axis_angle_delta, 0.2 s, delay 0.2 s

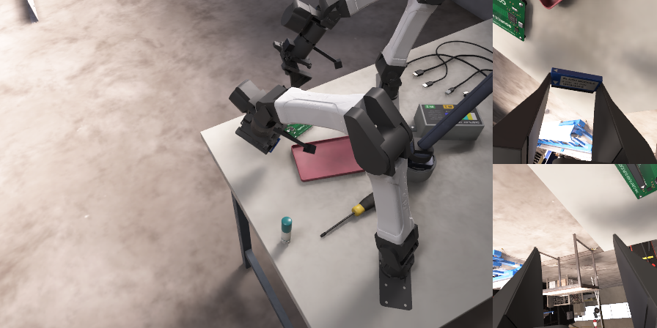R 364 -216 98, 52 20 -83, -37 93 -1, 75. L 390 26 78, 19 -48 -86, 46 82 -35, 47. Camera 278 722 894, 16 -59 -79, -98 -19 -6

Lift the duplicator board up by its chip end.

right position: -0.1 4.0 -1.0; rotation: -0.42 0.64 0.65 16.0
left position: -3.4 0.2 1.9; rotation: -0.58 0.58 0.57 16.2; gripper: 3.7
